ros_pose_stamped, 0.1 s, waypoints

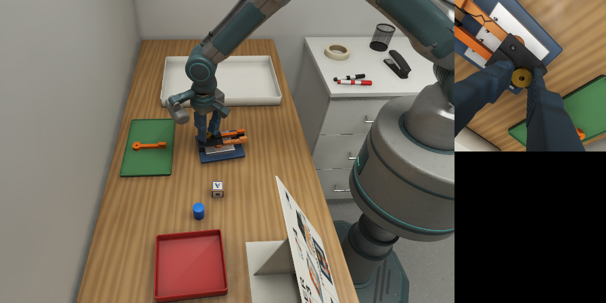R 622 176 65, 1 0 -100, 45 89 1, 23. Base. Camera 282 788 736, 27 -63 -73, -91 -42 3
pose: {position: {x: 0.6224, y: 0.1757, z: 0.0654}, orientation: {x: 0.229, y: 0.973, z: 0.003, w: 0.007}}
gripper: {position: 0.0229}
base: {forward: 0.0000, left: 0.0000, turn_left: 0.000}

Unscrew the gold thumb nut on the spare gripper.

pose: {position: {x: 0.6186, y: 0.1770, z: 0.0653}, orientation: {x: 0.064, y: 0.998, z: 0.000, w: 0.003}}
gripper: {position: 0.0141}
base: {forward: 0.0001, left: 0.0000, turn_left: -0.001}
